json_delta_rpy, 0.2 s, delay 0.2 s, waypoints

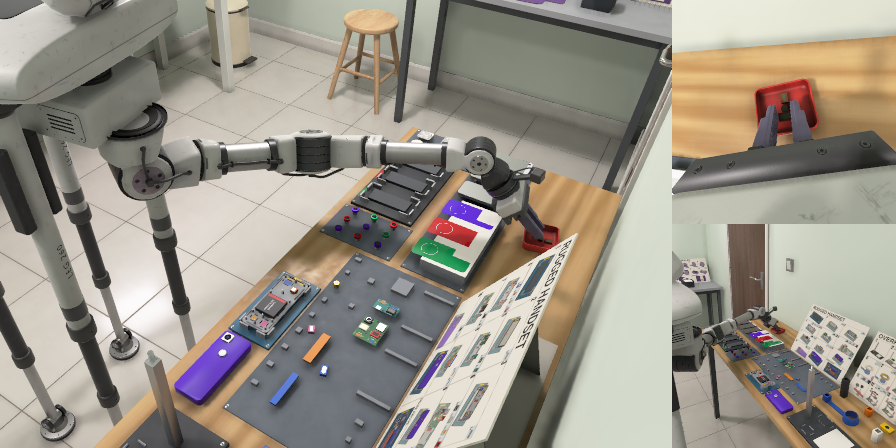R 993 354 30, 70 5 -71, 7 -100 0, 19. Base. Camera 918 -726 870, -26 71 -65, 93 37 3

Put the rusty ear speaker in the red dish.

{"arm": {"position": {"x": 0.9, "y": -1.1, "z": -10.8}, "rotation": {"roll": 0.0, "pitch": -0.4, "yaw": 0.0}, "grip": 0.00}, "base": {"forward": -0.5, "left": -0.4, "turn_left": 0.0}}
